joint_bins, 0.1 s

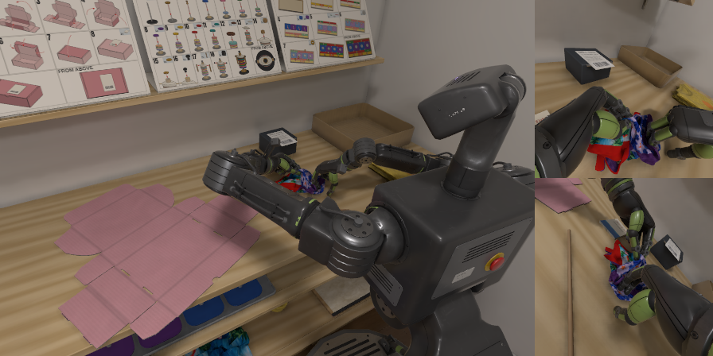R joints 60 30 -65 111 41 -77 44, 487 -31 768, 2 2 -100, 89 46 3, 30, tips 15 24 125, 24 69 126, 6 69 126, -9 40 66, -21 39 60. L joints 96 30 -125 73 11 28 146, 575 27 803, -31 -76 -57, -93 38 0, 0, tips 16 -42 123, 24 -52 126, 6 -49 123, -9 -37 59, -21 -38 54. Torso joints 264. Base. Camera -291 546 1466, 75 -34 -57, -40 -91 2

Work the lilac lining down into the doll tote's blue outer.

128 128 128 127 128 128 127 80 128 128 128 128 128 128 128 128 128 128 128 128 128 128 128 128 128 128 128 128 128 128 1 128 128 128 128 128 128 128 128 128 128 128 128 128 128 128 128 128 128 128
